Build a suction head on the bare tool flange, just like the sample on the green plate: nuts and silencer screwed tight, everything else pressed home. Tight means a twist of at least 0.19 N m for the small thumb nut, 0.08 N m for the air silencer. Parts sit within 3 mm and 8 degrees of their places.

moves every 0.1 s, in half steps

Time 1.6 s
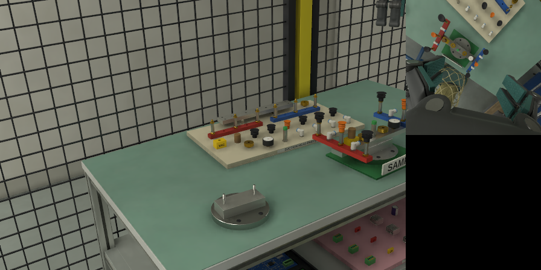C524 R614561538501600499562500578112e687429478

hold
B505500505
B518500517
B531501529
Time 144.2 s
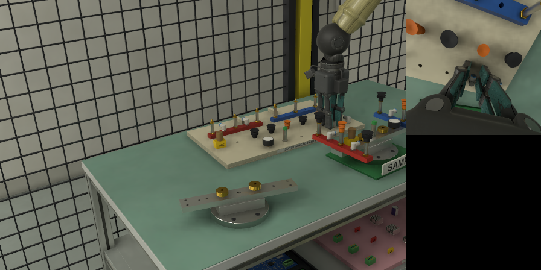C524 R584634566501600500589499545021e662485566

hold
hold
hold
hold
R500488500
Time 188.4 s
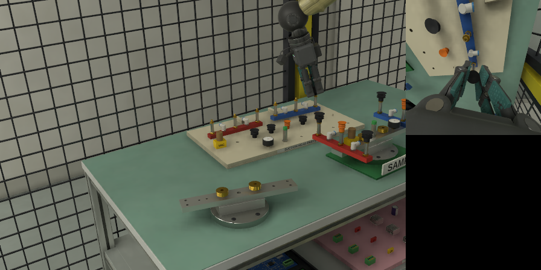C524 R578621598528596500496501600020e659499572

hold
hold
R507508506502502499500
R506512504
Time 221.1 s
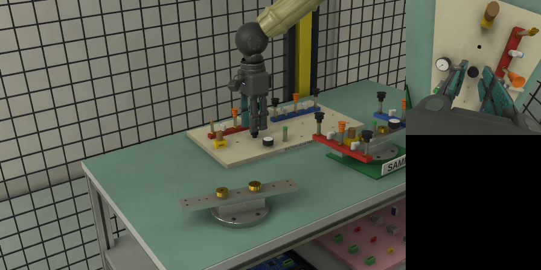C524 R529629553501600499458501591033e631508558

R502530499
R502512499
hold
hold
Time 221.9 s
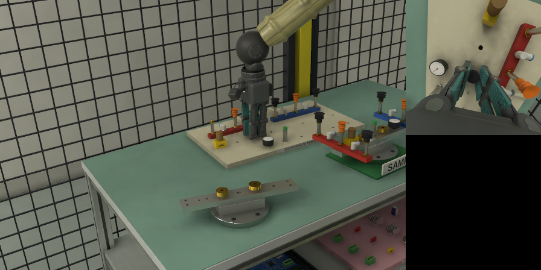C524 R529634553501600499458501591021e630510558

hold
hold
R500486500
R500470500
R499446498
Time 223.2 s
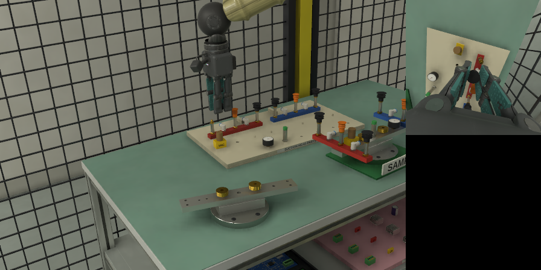C524 R506614556502600498458502591020e616516547

R468520502
R487510501
hold
hold
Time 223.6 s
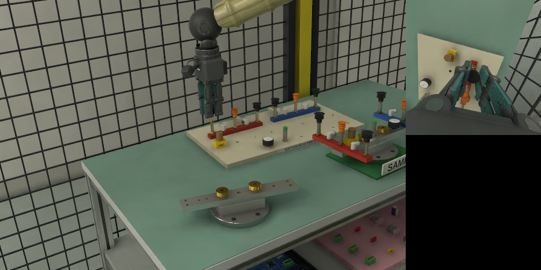C524 R500618557501600499458501591020e612520544

R499502498
hold
R500506500
R500510500
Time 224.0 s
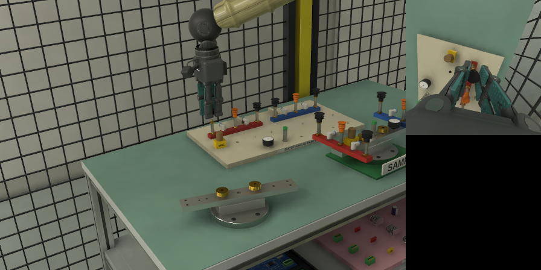C524 R500618557501600499458501591020e612520544

R500514500
R500514500501500502500
R500514500
R499514498
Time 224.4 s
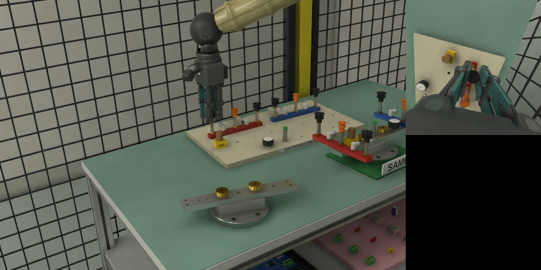C524 R500621557500600499458501591020e612521544

R499518498
R500520500
hold
hold
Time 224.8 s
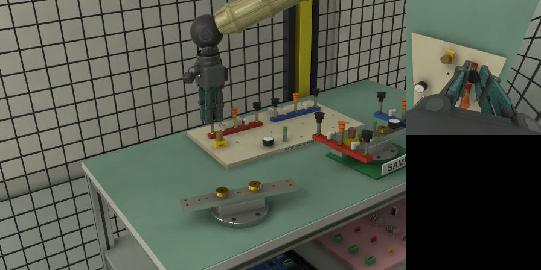C524 R500622557500600499458501591020e612522545

hold
R499508498
R499504498500500500514
R499502498500500500512
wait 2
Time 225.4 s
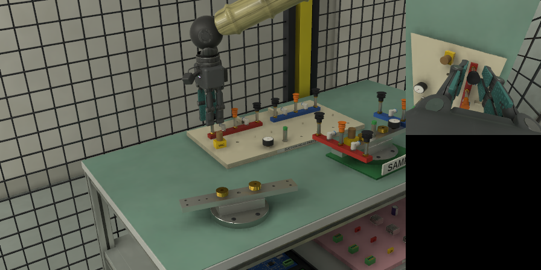C524 R500623557500600499458501591033e612522544

R500496500
R501486502
R505472502
R523460510500498500500e522470519
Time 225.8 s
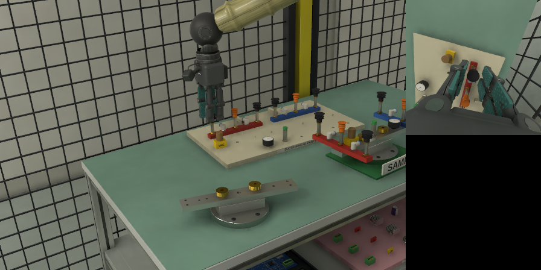C524 R500620557500600499458501591033e613520545

R542458520500496500500e543460533
R562472534500496500500e556460545
R572492536499496498500e559470548
R555508526499496498500
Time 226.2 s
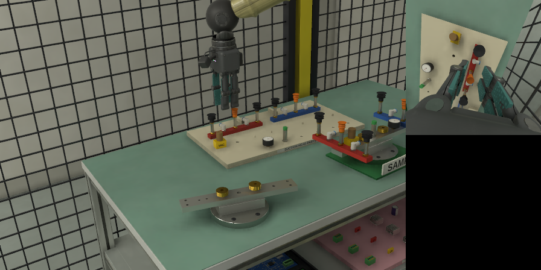C524 R512614564500600500455500590033e624511554

R529516514
R510512505
hold
hold
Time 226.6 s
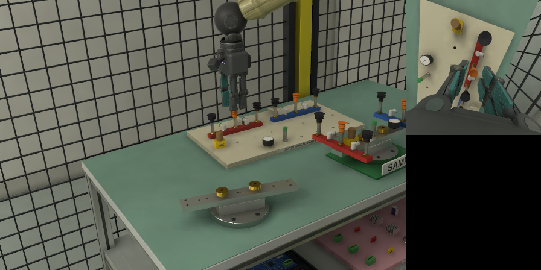C524 R516616565500600499454501589033e627511556

hold
hold
R500510500
R501522502
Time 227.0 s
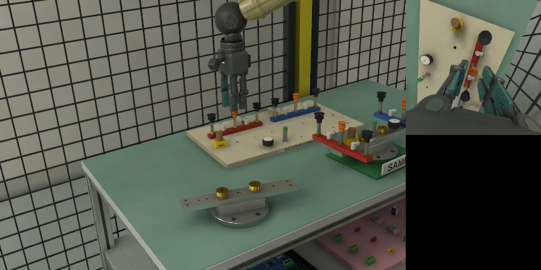C524 R516617566500600499455501589033e627511556

R501542502
R500558500
R499564498
R499558498
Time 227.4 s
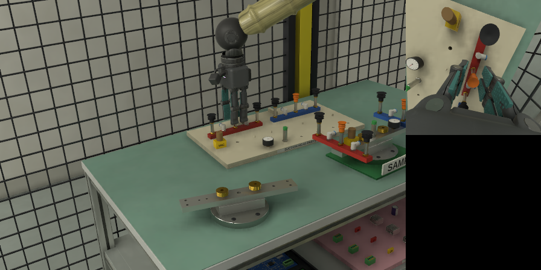C524 R516628566501600499455501589033e624517556

R501544497e495528504
R502526499
R500512500
hold
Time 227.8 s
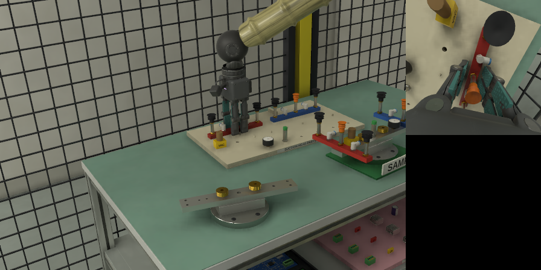C524 R517635566500600499455501589033e623522556

R499500498500500500490
R500500500500500500467
hold
hold
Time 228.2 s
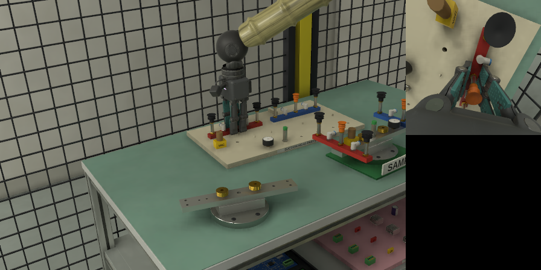C524 R517635566501600499455501589019e623522556

hold
hold
R500486500
R499472498
R497454486500504500500
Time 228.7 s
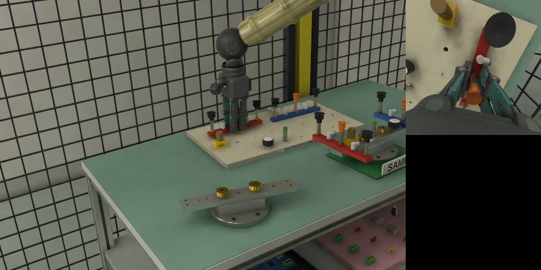C524 R517633566501600499455501589019e623520556

R495444470500512500500
R486442443500522500500
R480454420500532500500e482458466
R476466404500538500500e476464460
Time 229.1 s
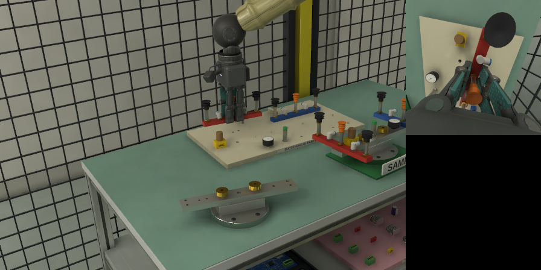C524 R514622554500600500469500595019e622511551

R474474401500540500500
R474478401498540501500
R475482398498540501500
R475486398500540500500
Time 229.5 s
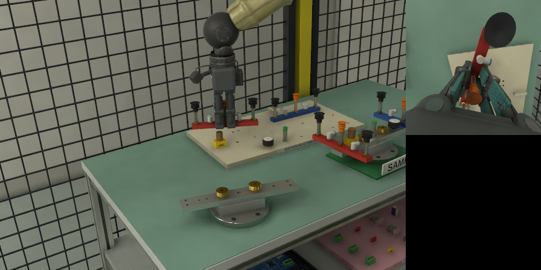C524 R508617533500600499500501600019e615503539

R473488399500540500500e465480438
R473490399498542501500e469484441
R476494400498542501500e466484434
R475494398500540500500e465484428
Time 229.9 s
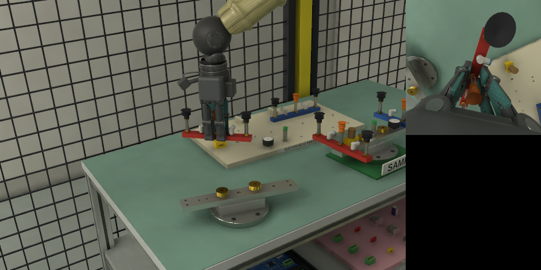C524 R503615511500600499531501595019e607499525

R475494396500540500500e465488428
R475496398500540500500
R474500401498540501500
R474502401499542503500
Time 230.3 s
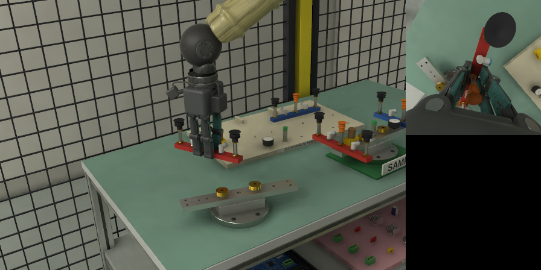C524 R497615488500600500559500581019e600497508

R475504398501542502500e471502421
R475506398500540500500
R474510401498540501500
R476516406498538501500e475530447
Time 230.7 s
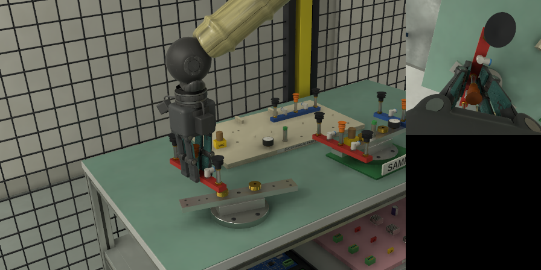C524 R492616469500600500578500562019e593498490

R481520417501532502500e478544481
R487524445501522502500e484544502
R494520472498512501500e487536511
R498512488e495520510
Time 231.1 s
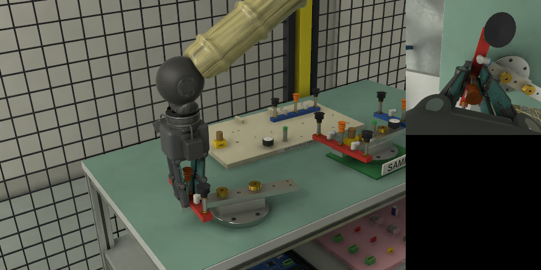C524 R488621454499600501590500544019e589507488

Re499504503
hold
hold
R498496507500506500500
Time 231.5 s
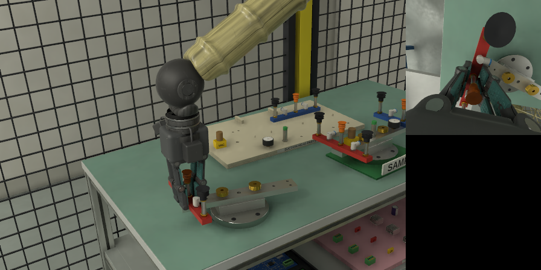C524 R488622453499600500590501543019e589508488

R497492514500512500500
R495490521501518497500
R493492526501524497500
R493500522499520498500e499510509
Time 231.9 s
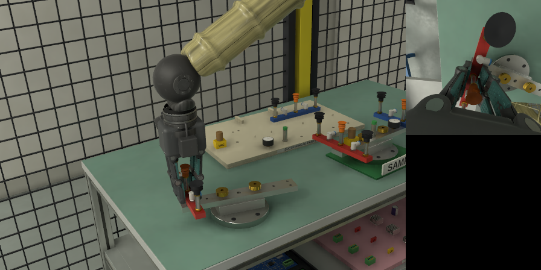C524 R487621457500600500595500531019e589508488

R497508514500512500500
R498508507500506500500
hold
hold
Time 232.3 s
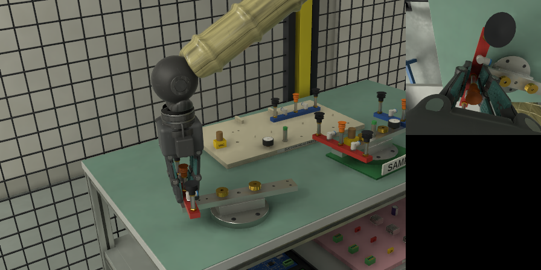C524 R486622459501600500597499525019e589510490

hold
R502506499
R502512499
R499516498
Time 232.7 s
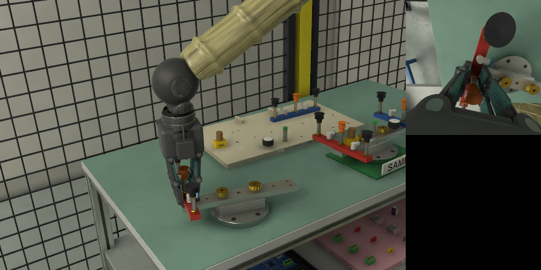C524 R487623459501600500597499525019e589510489

R500516500
R500516500
R500516500
R500516500
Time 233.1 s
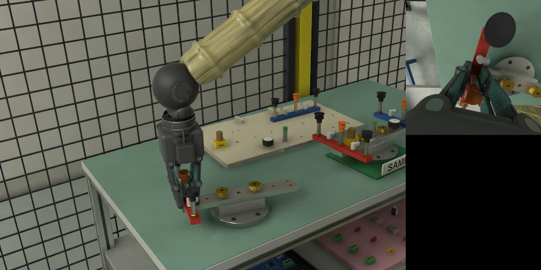C524 R486626459501600500597500525019e588512489

hold
hold
R502504499
R502500499500500500514
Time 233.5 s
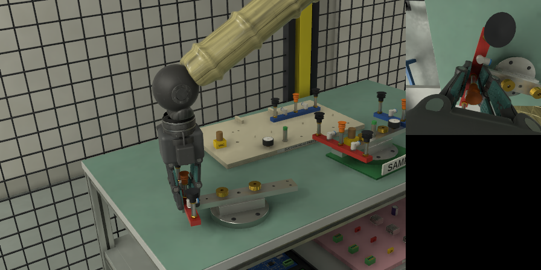C524 R486626459501600500597499525019e588512489

R502500499500500500509
hold
hold
R500498500
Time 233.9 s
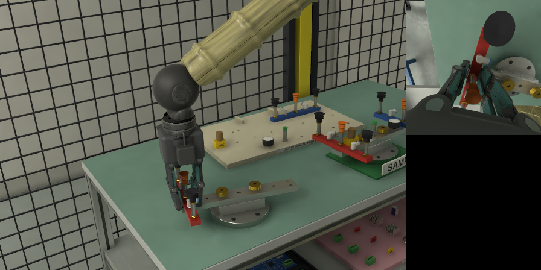C524 R487626459501600500597499525029e588512489

R500486500
R500468500
R500440500e510468505
R501418502e516456507
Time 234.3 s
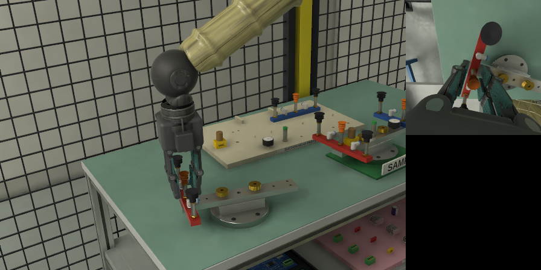C524 R486617459500600500597500525029e590508489

R505414507500498500500e521450509
R513422516500492500503e522454519
R526438544500482500500
R540452570499474498500
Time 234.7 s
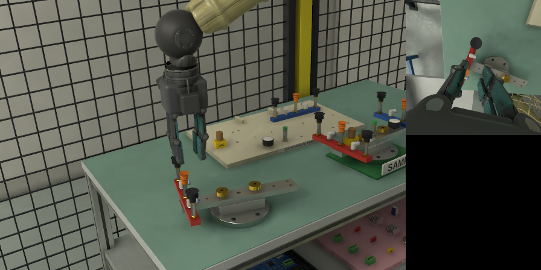C524 R490601466500600500594500534032e595496494

R550468586499468498500
R555480590499466498500e548468584
R555488590501464497500e549476586
R555492592501464497500e550482584
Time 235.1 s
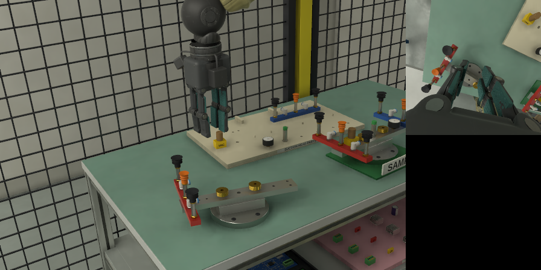C524 R501597483500600500584500555031e606488512

R555496592500464500500e551486581
R555498592500464500500e553492580
R554500590499464498500e553496576
R554504590501464497500e552500574
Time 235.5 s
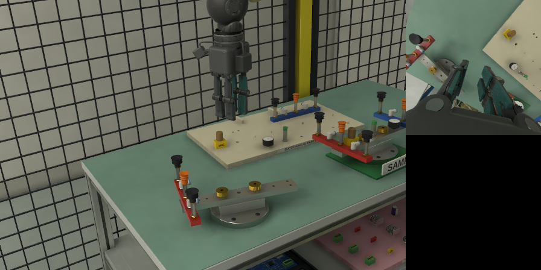C524 R514597506500600500563500578032e618486529

R555506592502464499500e554504573
R554506590500464500500e558506572
R554506590499464498500e557510568
R554508590501466497500e558512566
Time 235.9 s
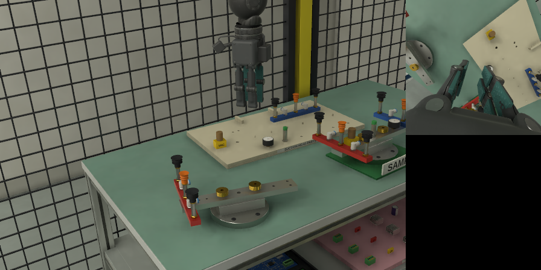C524 R526598526500600500539500592032e630487545

R553512591502466499500e559516563
R554512590500464500500e560518560
R554512590500464500500e561518558
R554514590502466499500e560520554
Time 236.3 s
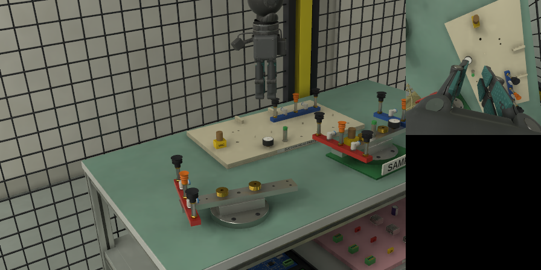C524 R538601546500600500513500599032e644491559

R554516589501466497500e559524552
R552516589501464497500e560526550
R553518591500464500500e560526545
R554520589500466500500e560528543
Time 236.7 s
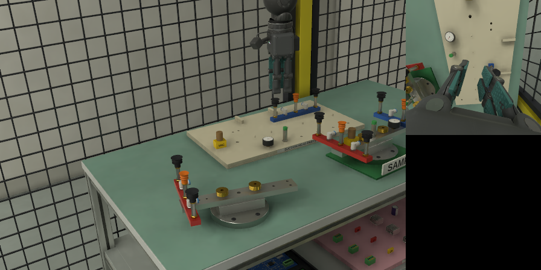C524 R550605566500600500486500599032e657496570

R554522589502466499500e559530541
R553526587502466499500e555532537
R549530582502468499500e549534532
R543530571500472500500
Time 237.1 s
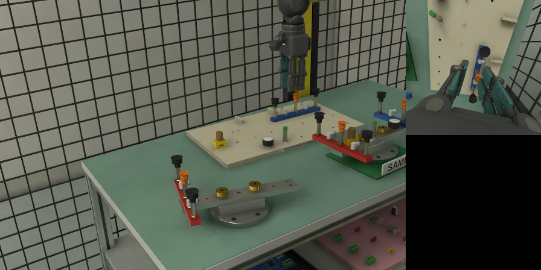C524 R560610582500600500465500594032e670504579

R530528549500480500500
R516524526502490499500
R504512509502496499500
hold
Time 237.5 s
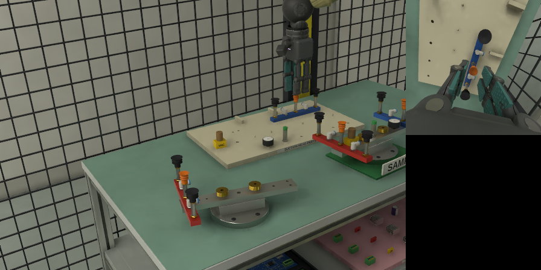C524 R564616590500600500455500589032e673507581

hold
hold
R499508498
R499520496
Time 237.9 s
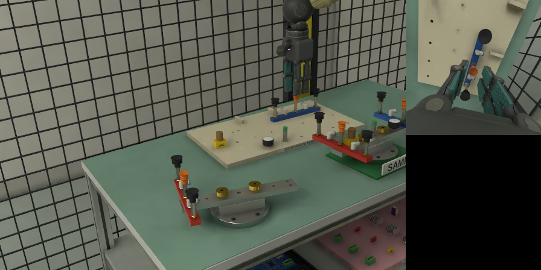C524 R564617589500600500455500590032e673508581

R499542496497500499500
R499560498e485532506
R500564500500500500500e485534506
R500556500e489528504
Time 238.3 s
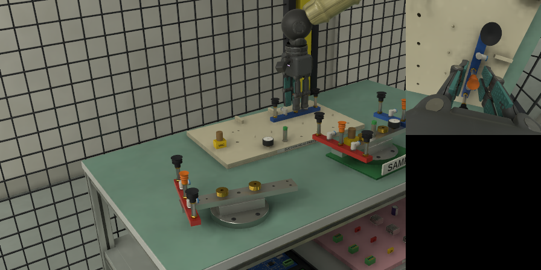C524 R564629589501600499455501589032e670513582

R501540497
R501526497
hold
R500502500
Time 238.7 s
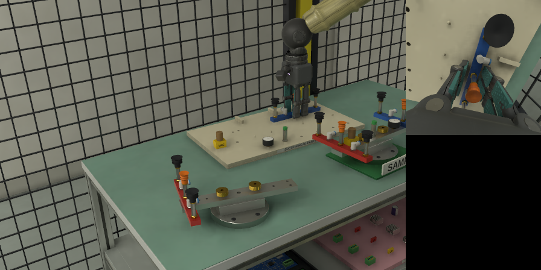C524 R564634589500600500455501589032e668516582

R500500500500500500468
hold
hold
hold
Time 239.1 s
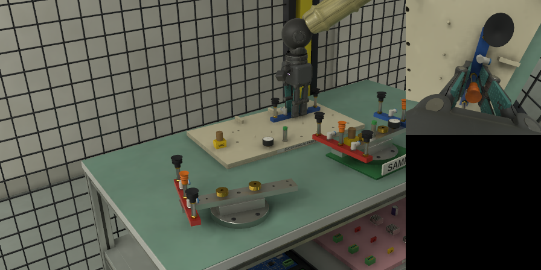C524 R564634589501600500455501589019e668516582

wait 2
R499486498
R500468496
R499444486500506500500e514472497
R495424472500512500500e514460492
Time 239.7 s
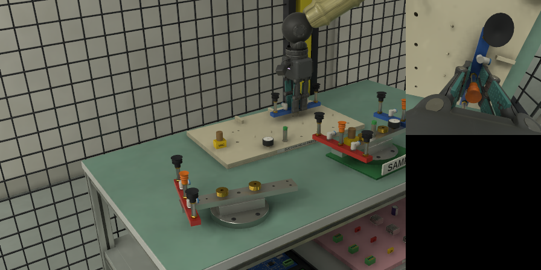C524 R564628588500600500457501590019e670513582

R489422449500522500500e502450484
R484430427500530500500e491448478
R481444413499536498500e481448473
R481454407499540498500e475450469
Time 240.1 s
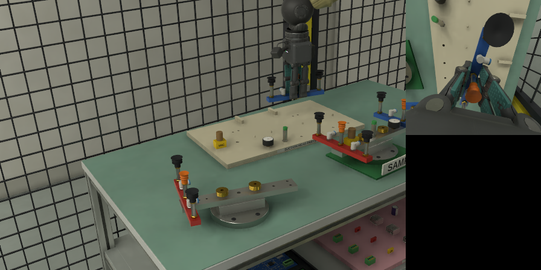C524 R561613574500600500477500597019e669502577

R482462404500542500500e470452467
R481470402500542500500e467456466
R481474400498542501500
R480480398498544501500
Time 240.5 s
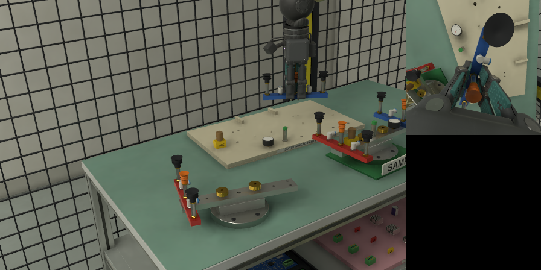C524 R557607553500600500509500600019e661491569

R480482398498544501500e456460453
R480486398497544499500e453464452
R480490398498544501500e449464447
R479494397500544500500e448464443
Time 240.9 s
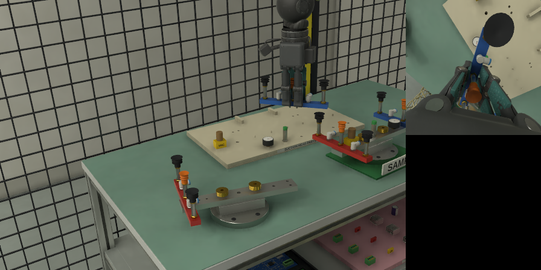C524 R552604531500600499542500591019e651482558

R479498397500544500500e446468437
R480500398498544501500e446468433
R482504400498544501500e447472430
R480508400498544501500e445474425
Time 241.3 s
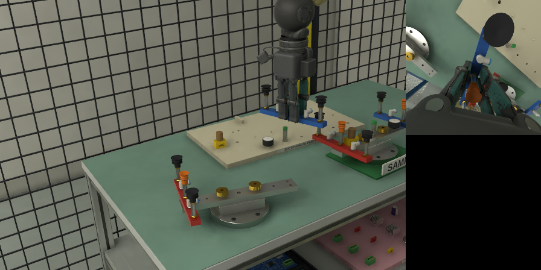C524 R548605509500600500570500572019e639475543

R481514400500544500500e444480421
R480518400500544500500e443484419
R481528402498542501500e441490416
R482536408498540501500e441498416
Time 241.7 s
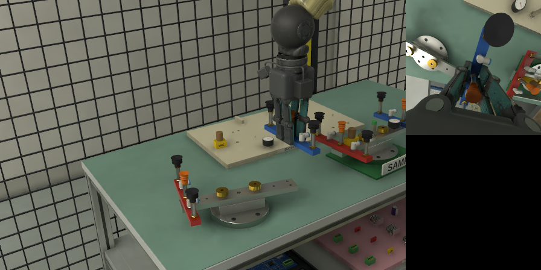C524 R544609487500600500589500545019e626471525

R485548422500534500500e443510426
R487554439501526502500e448518439
R493548464499516503500e464518463
R497532486
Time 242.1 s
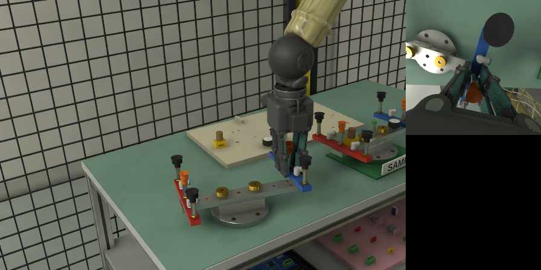C524 R541620474500600500597500526019e615475511

R501514497
R503504501500500500500
hold
hold
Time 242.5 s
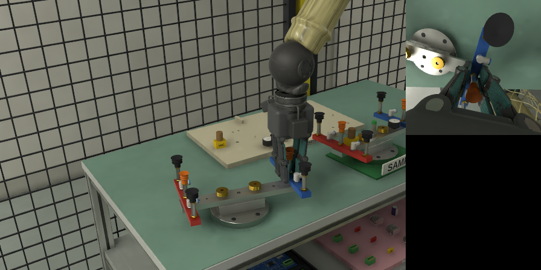C524 R541622473500600499597501525019e614475511

R500504500499500498500
R500510500
R500514500
R500512500
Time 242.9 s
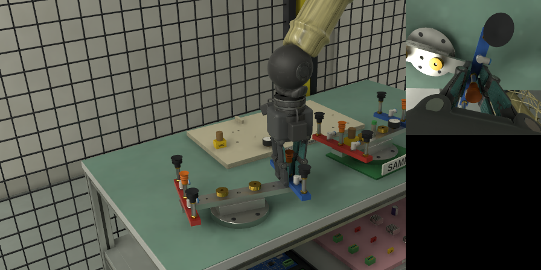C524 R541624473501600499597500525019e613477511

R502514499
R500516500
R500514500
hold
